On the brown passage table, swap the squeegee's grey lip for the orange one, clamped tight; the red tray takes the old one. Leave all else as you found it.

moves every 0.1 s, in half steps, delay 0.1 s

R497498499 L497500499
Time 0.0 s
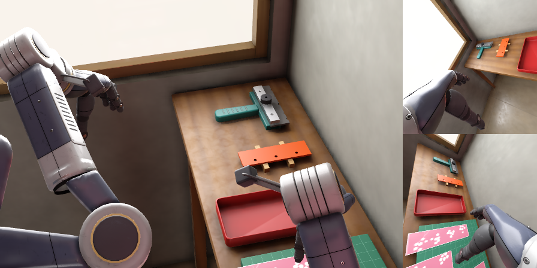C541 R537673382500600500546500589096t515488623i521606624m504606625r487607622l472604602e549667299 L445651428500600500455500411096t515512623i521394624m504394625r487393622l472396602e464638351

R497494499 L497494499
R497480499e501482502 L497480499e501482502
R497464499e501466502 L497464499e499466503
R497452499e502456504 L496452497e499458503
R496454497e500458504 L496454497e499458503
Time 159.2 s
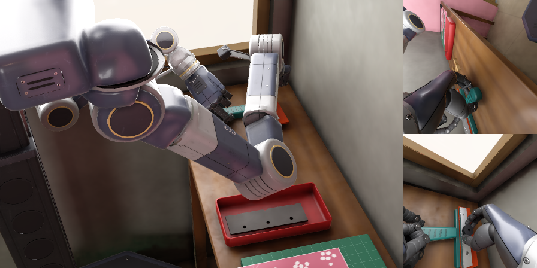C541 R532699509500600500529500596021t515529624i524566625m506565625r490540559l479540554e519663408 L505705503558576528469488594026t516475624i524433625m506434625r490457556l478458551e404686487

R500498500499600498500
R500498500499600498500
R500498500499600498500r499501499l500501499e476484582
R499498498499602498500
R499496498499602498500
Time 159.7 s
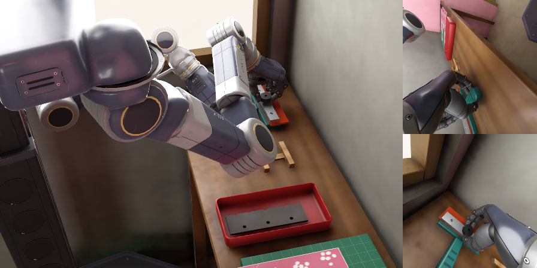C541 R532699509500600500597500523022t515529624i524566625m506565625r490541557l478541552e512665423 L505705503558576528469488594026t515475624i524433625m506434625r490457556l478458551e404686487

R499496498499600498500r500501499l500500499
R499496498500598500500
R499496498500594500500e465440585
R499498498500572500500
R498496496500536500500
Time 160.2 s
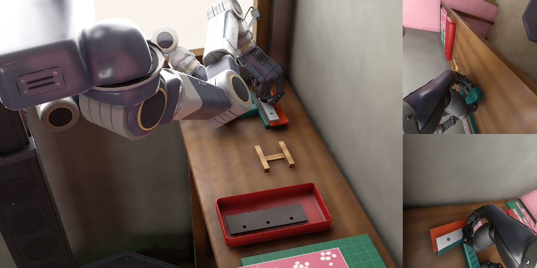C541 R532699509500600500577500437021t515529624i524566625m506565625r490542556l478541551e502653448 L505705503558576528470488595026t515475624i524433625m506434625r490457556l478458551e404686487

R498496496
hold
hold
hold
hold
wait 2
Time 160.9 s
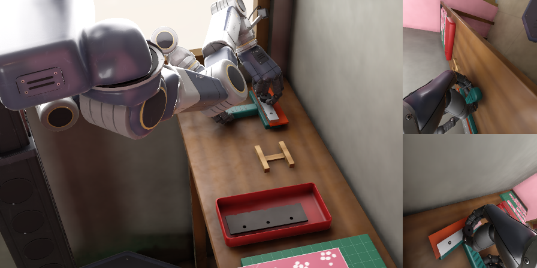C541 R532698509500600500571500430021t515529624i524566625m506565625r490542556l478541551e500650452 L505705503558576528469488595026t515475624i524433625m506433625r490457556l478458551e404686487

hold
R499496498500498500500t501514496i499493498m500493497
R498496496500496500500t500501500i500499500m500499500
R500496496500492500500t500499500i500501500m500501500
R501498497500484500500t500498500i500503500m500503500
R499498498500452500500t500497500i500504500m500504500
R499498498500418500500t500497500i500504500m500504500
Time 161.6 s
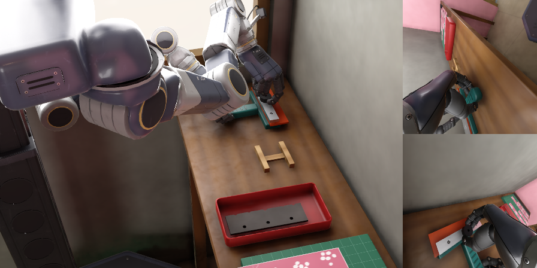C541 R532698509500600500576500435026t515526624i524567625m506567625r490542556l478541551e501651450 L505705503558576528469488595026t515475624i524433625m506434625r490457556l478458551e404686487

R498500496500402500500i500501500e543550413
R498500496500400500500t500498500r500498503l500499501
R498500496500400500500i499500500m500501500r500498506l501498505
R498498496500400500500t500499500i500501500l500499504e531524410
R496498497500400500500l500499503
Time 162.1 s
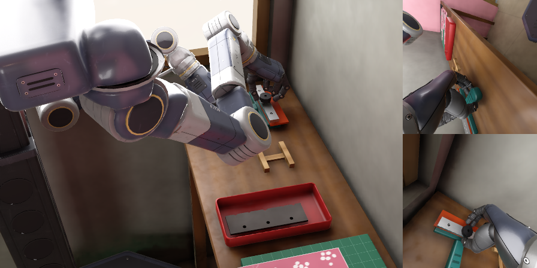C541 R532698509500600499598500519033t515523624i524570625m506571625r490540559l478540553e511664427 L505705503558576528469488595026t515475624i524433625m506434625r490457556l478458551e404686487

R497498499501400502500r500500502l500500502
R500500500501400502500r500500502e527496437
R502500499501400502500r500500502l501500502
R501498497501404502500r500500502
R502498499501408502500r500500502l500500502
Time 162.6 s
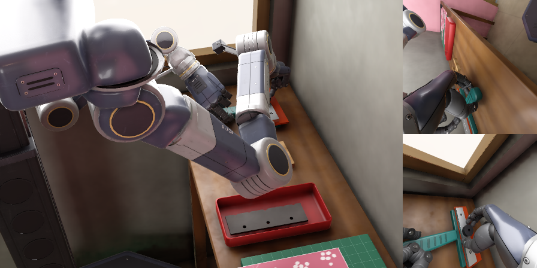C541 R531698509500600499540501591034t515523624i524571625m506571625r490540564l478540557e518664409 L505705503558576528469488595026t515475624i524433625m506434625r490457556l478458551e404686487

R502498499501408502500r500500502l500500502
R500496500501410502500
R498494501503434501500
R500496500503470501500
R500498500
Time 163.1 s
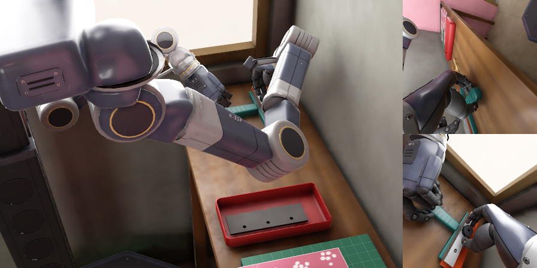C541 R531698509501600500462500592034t515523624i524571625m506571625r490540566l478539559e524656412 L505705503558576528469488594026t515475624i524433625m506434625r490457556l478458551e404686487

hold
hold
hold
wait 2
R499502498
hold
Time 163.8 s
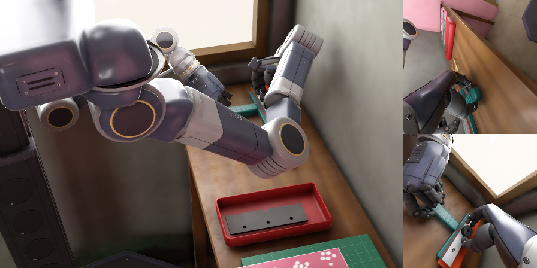C541 R532698509500600500459500591034t515523624i524571625m506571625r490540566l478539559e524656413 L505705503558576528469488595026t515475624i524433625m506434625r490457556l478458551e404686487

hold
Rt500501500m500499500
R496498497498502501500t500509500i500492500m500491500
R496498496498504501500t500503500i500499500m500499500
R498498496500504500500t501512497i499495499m500495498r500500498l501500499
R499500498500506500500t502520494i499492498m500491496r500500497l501500497
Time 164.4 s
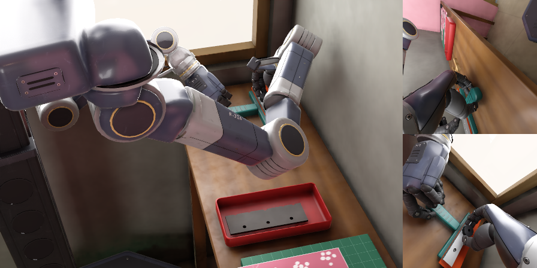C541 R531698509500600500461500592026t515527625i524568625m506568625r490540566l478539559e524656413 L505705503558576528469488595026t515475624i524433625m506434625r490457556l478458551e404686487

R497498499500510500500t503525491i498488497m500487495
R497498499500520500500t502523492m500487495r500500497l501500497e502502486
R499498498500548500500t502517495i499493498m500490497r500500497
R499498498499574498500t502516495l500500498
R498498496499586498500t502517495i499492498m499489497r500500497l500500498
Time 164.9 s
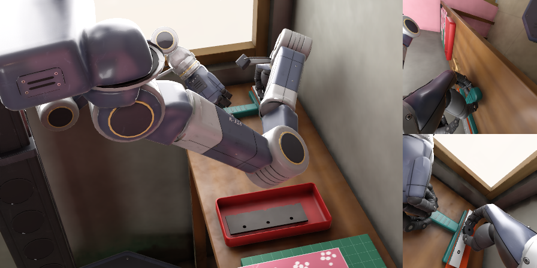C541 R532699509500600499488501599022t515530624i524565625m506567625r490540561l479539555e523658409 L505705503558576528469488594026t515475624i524433625m506434625r490457556l478458551e404686487

R497498499502590499500t503520494i499491498m499488496l500500498
R498498501502594499500t503523492i498490497m499487495r500501497l500501498
R500498500500598500500t503524492i498489497l500501498
R500498500499600498500t503525491i498488496m500486494r500501498
R499498498499600498500r500501498l500501499e478494572
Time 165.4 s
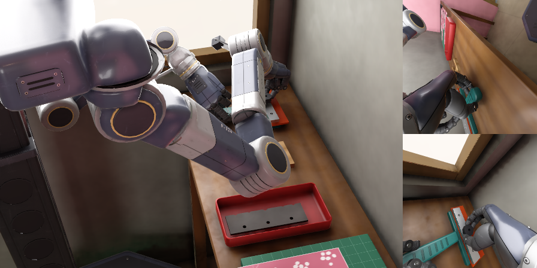C541 R531699509499600500570500572021t515530624i524565625m505566625r490541558l479540552e517665411 L505705503558576528470488595026t515475624i524433625m506434625r490457556l478458551e404686487

R499498498499600498500
R499498498497600499500
R499498498498600501500m500486495r499502499
R499498498500600500500t503522493i498490497m500488496e467460590
R499498498499598498500t502518495i499492498m500490497l500501499
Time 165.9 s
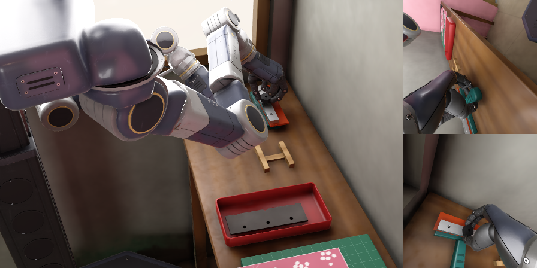C541 R532699509499600500599501484021t515530624i524565625m506566625r490542556l478541551e509661433 L505705503558576528470488595026t515475624i524433625m506433625r490457556l478458551e404686487

R499498498499594498500t502519494m500489496
R496498497500572500500t503524492i498490497m500487495
R496498497500534500500t504526490i498488496m500486494
R498498496
hold
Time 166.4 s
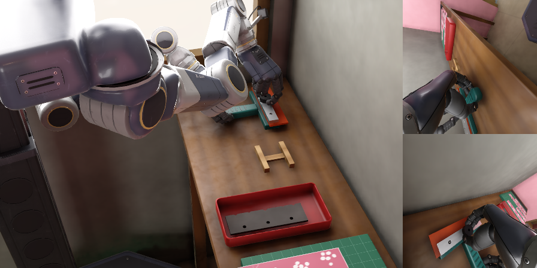C541 R531699509500600500571500430021t515530624i524565625m506566625r490543556l478542550e500650451 L505705503558576528470489595026t515475624i524433625m506433625r490457556l478458551e404686487

Rt502522493i498489497m499487495
Rt501517495i498491498m499490496
hold
Rt502519494i498491497m500489496
Rt502522492i498489496m500488495
Rt501511497i499495498m500494498
R498498496500498500500t500499500i500500501m499500500
R498498496500494500500t500498500i500502500m500502500
